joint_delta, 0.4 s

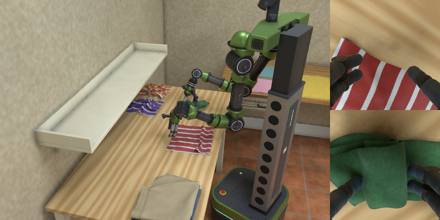R joints -26 18 92 27 -86 132, 529 46 33, -2 -7 -100, -21 -97 8, 61, tips 0 -39 145, 12 39 146, -12 38 146. L joints 54 -6 125 49 -103 99, 375 454 81, 24 11 -96, 74 -67 11, 60, tips 0 39 146, 12 -37 147, -12 -38 147. Torso joints 588. Base. Camera -659 1669 1182, 57 -64 -51, -76 -65 -2

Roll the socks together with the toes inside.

R496503498487492504485t500508500i500492500m500492500 L500500500500500500501t500501500i500500500m500500500 B500500500
